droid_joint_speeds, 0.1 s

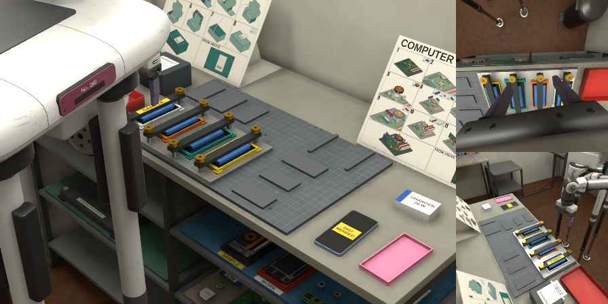R joints -92 106 77 134 70 88 142, 550 121 1036, 1 0 -100, 10 100 0, 80. Torso joints 671. Base. Camera -774 -891 1929, 73 42 -54, 49 -87 -2

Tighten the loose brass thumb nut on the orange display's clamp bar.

[-0.08, 0.04, -0.20, 0.03, -0.17, 0.09, -0.01, 0.27, 0.000, 0.000, 0.000, 0.00]
